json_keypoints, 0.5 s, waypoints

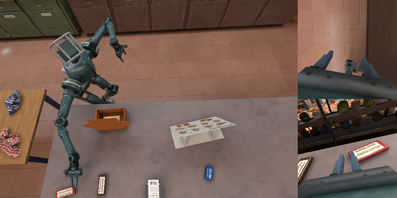R 314 -956 55, 19 -90 -39, -98 -21 2, 20. L 378 244 88, 27 0 -96, 0 -100 0, 85. Base. Camera 902 -752 1414, -12 40 -91, 98 20 -4
{"right": {"points": [291.3, -847.9, 101.2, 333.6, -952.0, 54.4, 294.2, -960.6, 55.3]}, "left": {"points": [345.4, 243.6, 204.0, 377.6, 191.2, 88.3, 378.1, 296.6, 88.7]}, "base": [0.0, 0.0, 0.000]}

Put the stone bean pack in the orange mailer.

{"right": {"points": [290.5, -848.4, 101.8, 332.8, -952.5, 55.0, 293.4, -961.0, 55.9]}, "left": {"points": [345.3, 243.9, 204.0, 377.5, 191.4, 88.2, 378.0, 296.9, 88.6]}, "base": [10.5, -41.4, 0.000]}
